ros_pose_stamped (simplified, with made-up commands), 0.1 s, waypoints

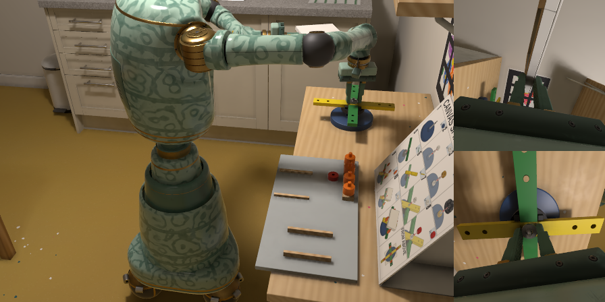R 571 -249 84, 0 0 -100, -93 37 0, 26. L 539 73 175, 94 -35 -3, 3 0 100, 15. Base. Camera -225 -1453 870, 23 79 -57, 95 -31 -5
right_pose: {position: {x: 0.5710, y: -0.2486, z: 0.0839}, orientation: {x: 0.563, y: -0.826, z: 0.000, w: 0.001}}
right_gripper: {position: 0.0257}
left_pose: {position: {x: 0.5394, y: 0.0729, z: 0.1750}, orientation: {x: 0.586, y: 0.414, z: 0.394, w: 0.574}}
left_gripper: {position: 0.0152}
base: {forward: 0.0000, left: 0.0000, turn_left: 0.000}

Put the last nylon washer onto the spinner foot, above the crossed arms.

right_pose: {position: {x: 0.5710, y: -0.2486, z: 0.0819}, orientation: {x: 0.563, y: -0.826, z: -0.002, w: -0.002}}
right_gripper: {position: 0.0160}
left_pose: {position: {x: 0.5385, y: 0.0728, z: 0.1746}, orientation: {x: 0.586, y: 0.415, z: 0.398, w: 0.571}}
left_gripper: {position: 0.0074}
base: {forward: 0.0000, left: 0.0001, turn_left: 0.000}
